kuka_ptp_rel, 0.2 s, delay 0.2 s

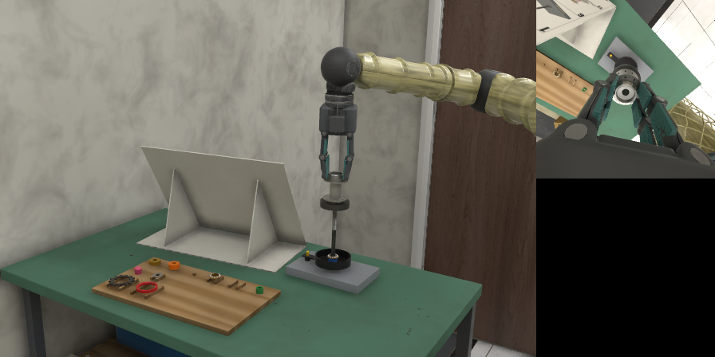R joints 150 92 41 127 -85 -99 -45, 504 -493 265, 1 0 -100, -99 15 -1, 35. Torso joints 693. Base. Camera 603 861 614, 4 -96 -27, -100 -4 0

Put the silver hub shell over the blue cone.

PTP_REL {A1 -0.56, A2 0.28, A3 -0.53, A4 0.19, A5 -0.83, A6 0.76, A7 -0.06}
GRIP(28.2)
